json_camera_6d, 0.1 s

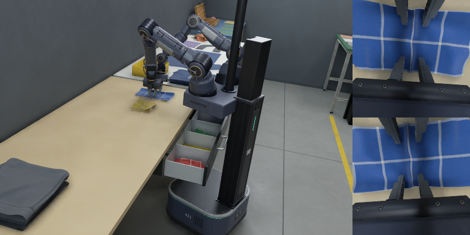R -129 -178 2305, -15 97 18, -95 -19 23, 27. L -154 -147 2231, 0 77 63, 95 20 -24, 27. Base. Camera 1633, 8 -90 -42
{"right": {"position": [-0.129, -0.178, 2.305], "rotation": [-0.259, 0.133, -0.957, -0.953, -0.194, 0.232], "gripper": 0.027}, "left": {"position": [-0.154, -0.147, 2.231], "rotation": [0.308, -0.602, 0.737, 0.951, 0.195, -0.238], "gripper": 0.027}, "base": [0.000, 0.000, 0.000]}

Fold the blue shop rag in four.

{"right": {"position": [-0.128, -0.175, 2.306], "rotation": [-0.259, 0.133, -0.957, -0.953, -0.193, 0.232], "gripper": 0.027}, "left": {"position": [-0.154, -0.144, 2.232], "rotation": [0.307, -0.601, 0.738, 0.952, 0.194, -0.239], "gripper": 0.027}, "base": [0.000, 0.000, 0.000]}
